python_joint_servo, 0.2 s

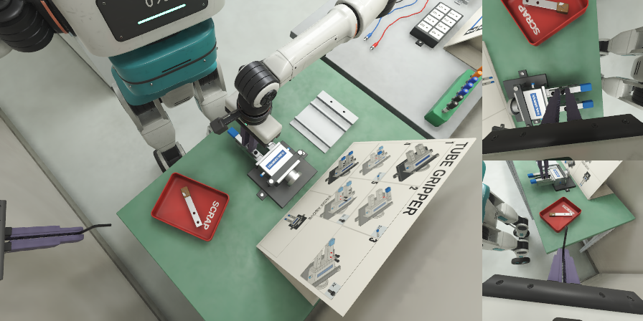R joints 78 91 -75 103 -58 76 -64, 404 -364 141, 16 55 -82, 96 -28 0, 4. L joints 96 27 -99 112 -87 83 7, 385 73 69, 0 1 -100, -98 -22 0, 13. Torso joints 354. Base. Camera 605 -102 703, -28 20 -94, 51 86 3
right.servo_j([1.363, 1.582, -1.316, 1.799, -1.015, 1.334, -1.125])
right.gripper.move(0.004)
left.servo_j([1.677, 0.474, -1.724, 1.949, -1.522, 1.446, 0.116])
left.gripper.move(0.013)
torso.move(0.354)
base.move(0.000, 0.000, 0.000)

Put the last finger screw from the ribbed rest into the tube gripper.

right.servo_j([1.362, 1.583, -1.317, 1.800, -1.015, 1.332, -1.126])
right.gripper.move(0.000)
left.servo_j([1.686, 0.478, -1.735, 1.957, -1.523, 1.430, 0.590])
